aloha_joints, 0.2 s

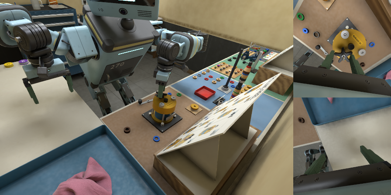R joints 68 128 -22 131 124 -83 20, 295 -439 211, 0 0 -100, 0 -100 0, 110. L joints 133 8 -85 93 -81 96 -63, 465 -32 145, 0 0 -100, 52 -85 0, 48. Torso joints 290. Base. Camera 862 -513 577, -57 55 -61, 66 75 6
[2.317, 0.144, -1.476, 1.626, -1.418, 1.675, -1.094, 0.43, 1.190, 2.229, -0.385, 2.283, 2.171, -1.440, 0.354, 1.00, 0.290, 0.000, 0.000, 0.000]

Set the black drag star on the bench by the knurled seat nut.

[2.341, 0.143, -1.507, 1.631, -1.396, 1.645, -0.637, 0.34, 1.189, 2.228, -0.387, 2.285, 2.169, -1.438, 0.355, 1.00, 0.291, 0.000, 0.000, 0.000]
